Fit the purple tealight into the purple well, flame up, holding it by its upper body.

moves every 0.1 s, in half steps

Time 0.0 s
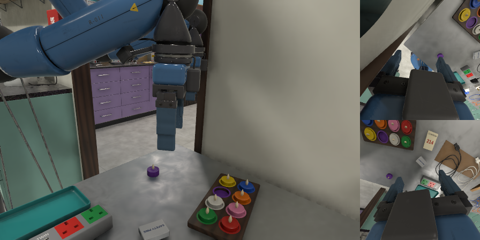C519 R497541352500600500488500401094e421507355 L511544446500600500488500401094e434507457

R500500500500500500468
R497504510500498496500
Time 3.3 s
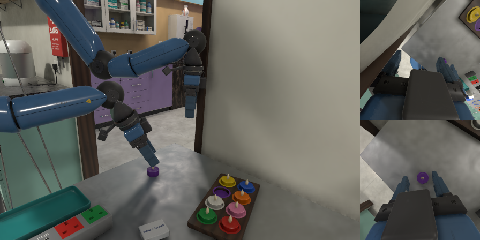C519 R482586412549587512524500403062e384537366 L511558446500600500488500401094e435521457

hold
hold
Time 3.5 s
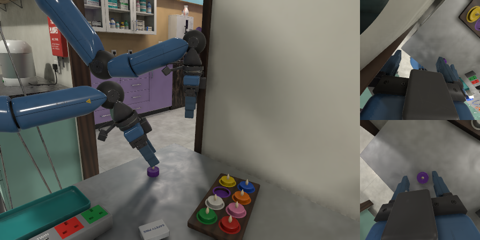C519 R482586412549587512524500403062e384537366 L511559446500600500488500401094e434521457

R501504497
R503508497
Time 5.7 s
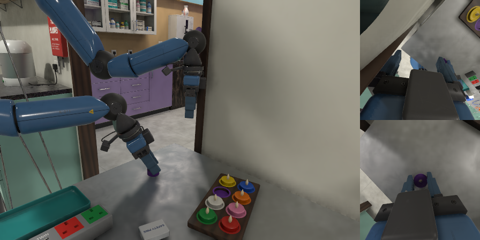C519 R484593411548587512524500403037e385536367 L511559446500600500488500401094e434521457

R505458496
R516444492
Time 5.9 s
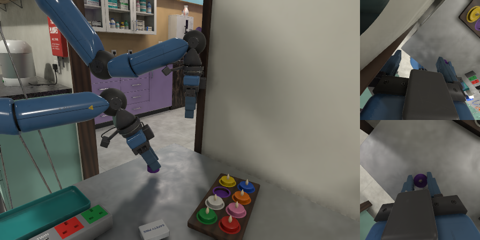C519 R484589411549587512524500403037e385536366 L511559446500600500488500401094e434521457

R536440482
R556448473
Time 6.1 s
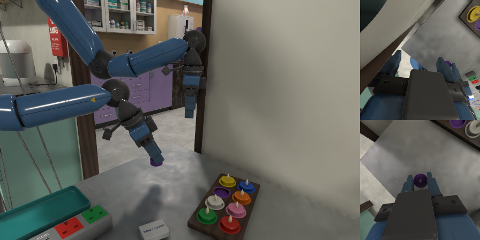C519 R487584410549587512524500403037e388536367 L511559446500600500488500401094e434521457

R573468462
R587484457
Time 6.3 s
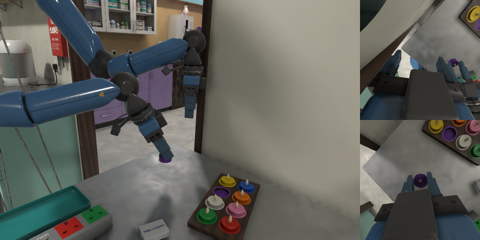C519 R496579405548587512524500403037e394534368 L511559446500600500488500401094e434521457

R593494453
R593498453
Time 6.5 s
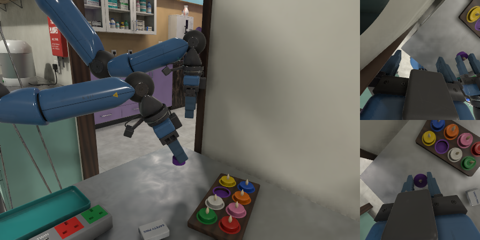C519 R506578400548587512524500403037e402531369 L511559446500600500488500401094e434521457

R591498453
R588500455
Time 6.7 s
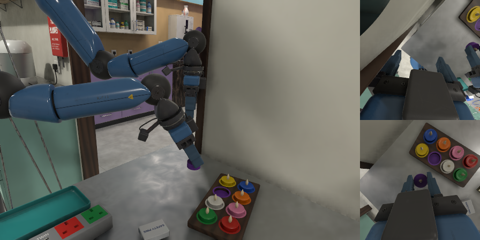C519 R517578395548587512524500403037e411527368 L511559446500600500488500401094e434521457

R579504460
R566508465
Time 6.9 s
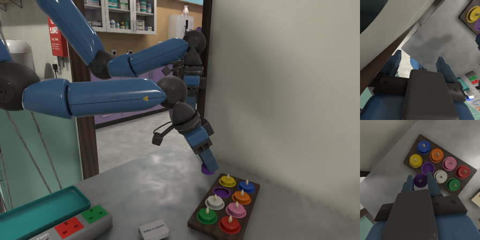C519 R526579391548587512524500403037e419523368 L511559446500600500488500401094e434521457

R549512476
R530516484
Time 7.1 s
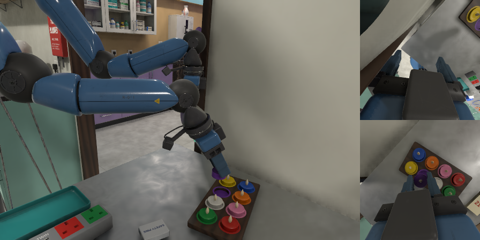C519 R531580388548587512524500403037e425518367 L511559446500600500488500401094e434521457

R514516493
R504512499
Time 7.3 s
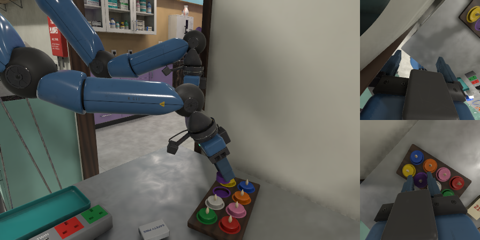C519 R533582387548587512524500403037e427516367 L511559446500600500488500401094e434521457

R500508500
hold
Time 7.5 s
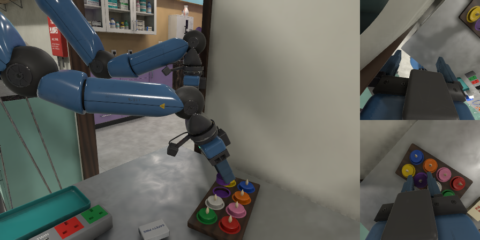C519 R534583387548587512524500403037e428516367 L511559446500600500488500401094e434521457

hold
R498514501
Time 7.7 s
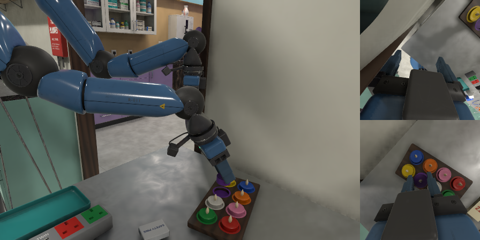C519 R534583386549587512524500403037e428516367 L511559446500600500488500401094e434521457

R496526501
R498528501
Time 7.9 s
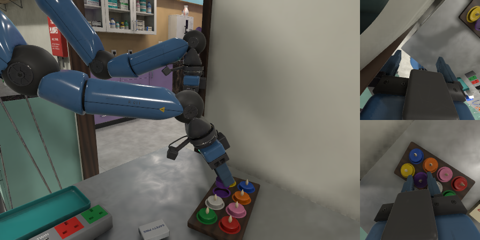C519 R533586387548587512524500403037e428515367 L511559446500600500488500401094e434521457

R498524501
R498518501
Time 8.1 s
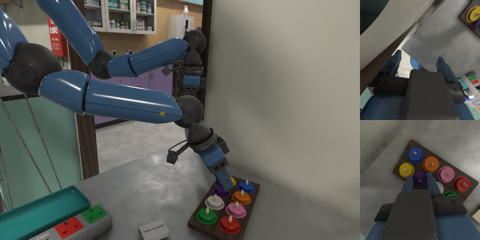C519 R533589387548587512524500403037e429515367 L511559446500600500488500401094e434521457

R500512500
R500508500
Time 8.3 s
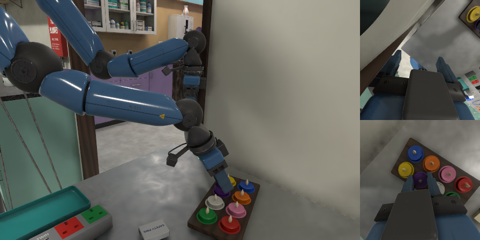C519 R533590387548587512524500403037e430514368 L511559446500600500488500401094e434521457

R500506500
R498508501
